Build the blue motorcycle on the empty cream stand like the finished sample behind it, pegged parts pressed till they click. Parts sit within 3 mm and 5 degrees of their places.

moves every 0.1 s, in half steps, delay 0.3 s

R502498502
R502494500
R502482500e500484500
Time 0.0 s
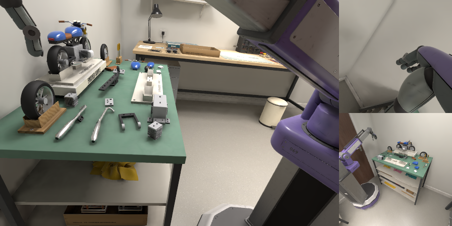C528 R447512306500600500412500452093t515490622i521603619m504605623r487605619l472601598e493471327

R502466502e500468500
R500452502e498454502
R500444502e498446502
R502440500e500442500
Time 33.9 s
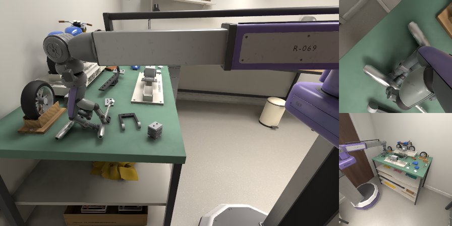C528 R456578370574566511435575484011t515535621i523561623m506560622r492528565l483531556e462520370

Rt500499500r499500500l500500499
Ri500501500m500501500r500500499l499500500
Rt500499500i500501500r500500499l499500500
Ri500501500m500501500l500500501
Rt500495500i500505500m500504500r500500501l501500501
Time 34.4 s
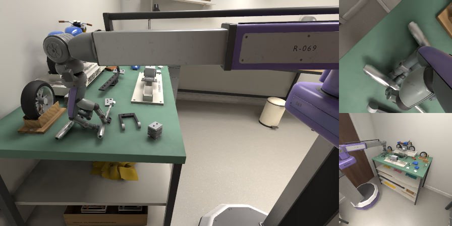C528 R456578370574566511435575484014t515533622i524562623m506562623r492528565l483531556e462520370

Rt500495500m500505500r500501505l501500505
Rr500501505l500501509
R502498500m500503500l500500507
Ri500502500r499502507l500500506
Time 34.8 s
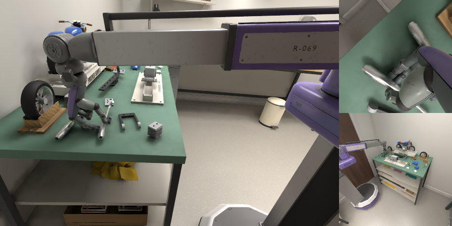C528 R456578370574566511435575484019t515531622i524565623m506564623r492528565l483531557e462520370

R502498500i500503500r499502506l500501507
Rm500502501r499502506
Ri501503501
Rl500501502
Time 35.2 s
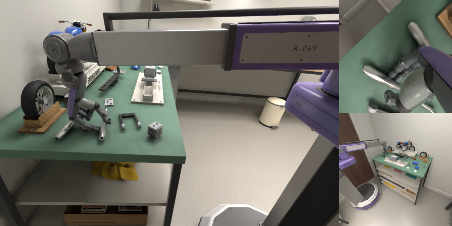C528 R456578370574566511435575484024t515528621i523567623m506567622r492530573l483530565e462520370

R500496500m500502501l500501502
R490486498
R478476497498500502500t500498500i501504500m500502500
R482474499496500508500i500501500
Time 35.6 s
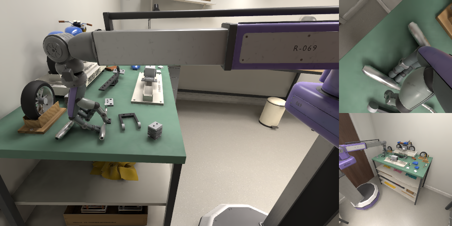C528 R456578369574566511435575484025t515528621i524567623m506568623r491532578l482532569e462520370

R494478500495500514500
R508480500491500524500
R516480499487500533500
R522478501484502541500
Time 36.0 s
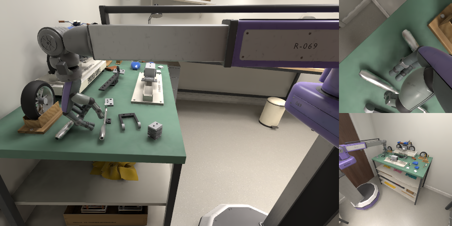C528 R453574369572569510433572483029t514526621i524571623m506570623r491532578l482532570e459517370

R526480503484502547500
R528482503484504551500
R530484503482504555500
R534486503480504559500
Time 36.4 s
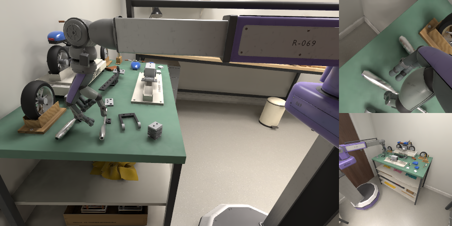C528 R455570369552585502417551477029t514526621i524570623m506570623r491532578l482532570e473512374

R536488501482506561500
R538488502484506559500
R536490503486506553500
R530492503490504540500
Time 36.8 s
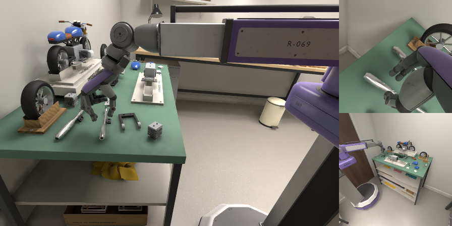C528 R460568368515598489404512475029t514526621i524570623m506570623r491532578l482532570e499512379

R522496503495504526500
R512498502496502512500
R506498500498500504500
hold
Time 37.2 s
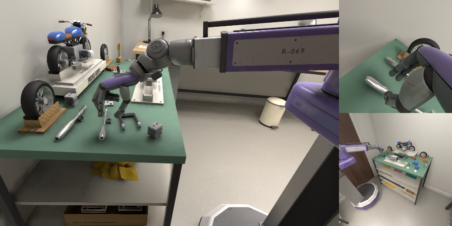C528 R465566368482596481405478479029t514526621i524570623m506570623r491532578l482532570e522519382

hold
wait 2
R500500500
hold
R500500500
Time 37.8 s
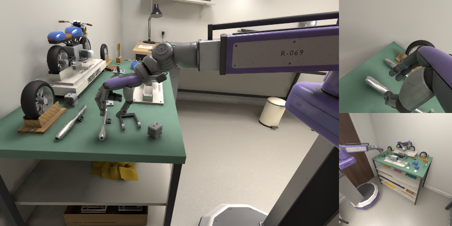C528 R466566368479596480405475480029t514526621i524570623m506570623r491532578l482532570e526520382

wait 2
R493516484
R487534471
R483544465
R485546467502500500500
R489540476
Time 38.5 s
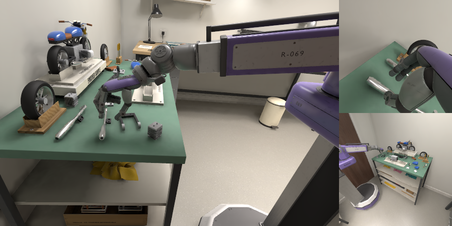C528 R465568366479596480405475480029t514526621i524570623m506570623r491532578l482532570e525521381

R492530488t501501501i500494500m500498500
R496518496t501504501i500491499m500494500
R500508500i500491499
Rt500505500i500493499m500494500
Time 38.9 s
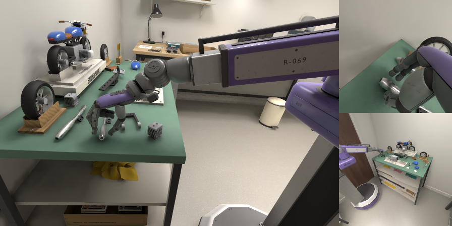C528 R462577360479596481405475480029t514526621i524570623m506570623r491532578l482532570e522529375

Rt500505500m500494500
R500500500t500501500i499501500m500494500
Rm500494499
Rt500506498i499496499m500498499
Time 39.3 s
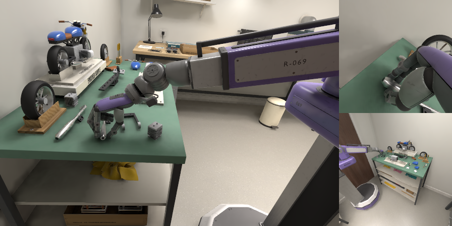C528 R461579360479596481405475479018t515530622i524561623m506563623r491532578l482532570e521531375

Rt501513496i499492498m499495497r500499496l501500498
Rt502520493i499489497m499492496l501499496
Rt502520493m499491496r500499496l502499496
Rr500499496l502499496
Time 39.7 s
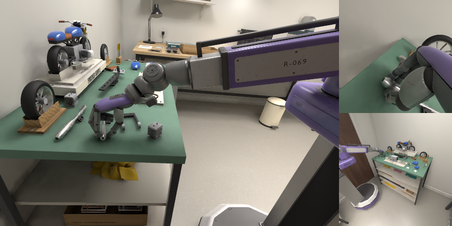C528 R461579360479596481405475479015t515530622i523560622m507561623r491532578l482532570e521531375

Rr500499496l502500496
Rr500499496l501499496
Rr500499496l501499496
Rr500499496l500499496
R502488504
R502470506r500499496
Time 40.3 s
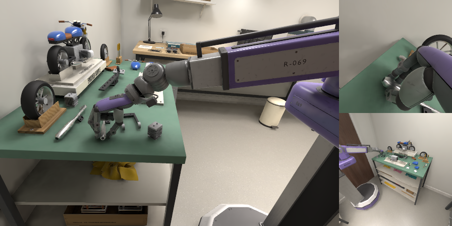C528 R461579360479596481405475479013t515532622i524559622m506560623r492530572l484531562e521531375

R503454524500502500500r500499496l500501499
R504444550498504498500
R505440578498508496500r500500496l500501499
R506442598500508496500
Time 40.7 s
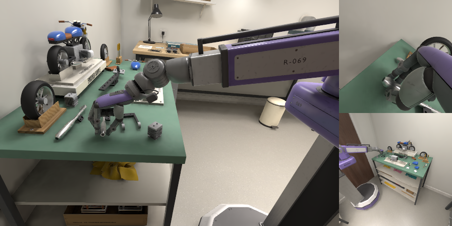C528 R461576361479596481405475480013t515532622i524559622m506560623r492529568l483530559e521529375

R508448610500508496500
R511454616500508496500
R511458616500506496500
R513462616500506496500
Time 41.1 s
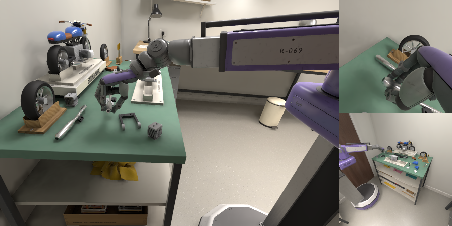C528 R462564378480596481404477485013t515532622i524559622m506560623r492528565l483531557e522519386

R513468616500506496500
R515472617500508496500
R515476619500508496500
R517480619500508496500
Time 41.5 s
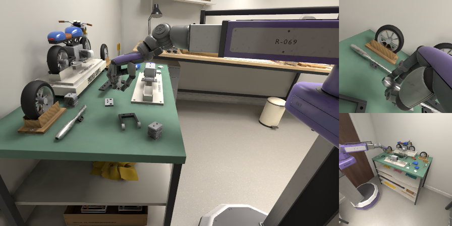C528 R464556402482596481403480489013t515532622i524559622m506560623r492528565l483531557e522511404

R521486617500508496500
R522496609502510494500
R524506591502510494500
R521514567502508496500
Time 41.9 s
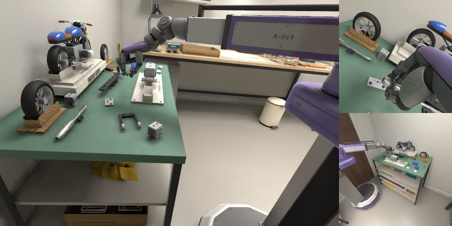C528 R467551427484597481402482495013t515532622i524559622m506560623r492528565l483531557e523507424

R518522541
R513530517502502498500
R508526504
R504512500
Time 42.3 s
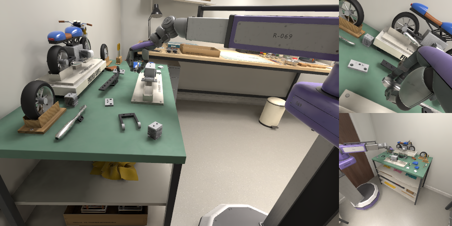C528 R471553444486597482401485500013t515532622i524559622m506560623r492528565l483531557e525507439

R502502498500500500500
Rt503519493i498490497r500500498
hold
R502500500
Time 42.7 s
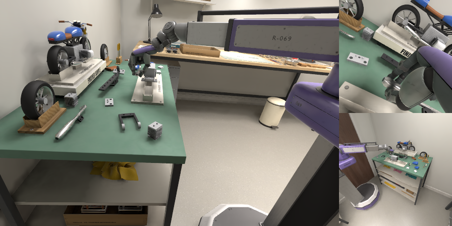C528 R473557445486598483401486501013t515532622i524559622m506560623r492528565l483531557e526511441

R502514500502500500500
R502530500
R504534498502502500500
R508526500
R506514500
